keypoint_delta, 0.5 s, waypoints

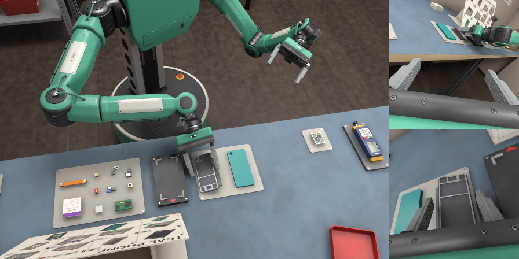R 45 906 476, 30 52 -80, -95 27 -18, 71. L 328 841 831, -52 19 -83, -83 -34 45, 110. Base. Camera 1755, 1 82 57, 100 -2 0

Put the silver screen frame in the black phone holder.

R500481500 L500500500 B500500500
